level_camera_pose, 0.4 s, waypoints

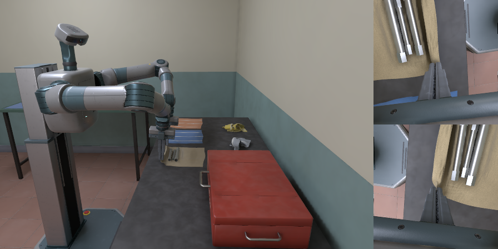R -139 586 1226, -7 100 5, 100 8 -4, 2. L -128 587 1424, -8 100 -5, -100 -8 4, 2. Base. Camera 625, 0 31 95, 100 1 0
R465647557493600505600508496002 L468647606492600495400492504002 B500500500

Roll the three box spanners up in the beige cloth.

R471642556478597506597522496000 L473642606477597496403477504000
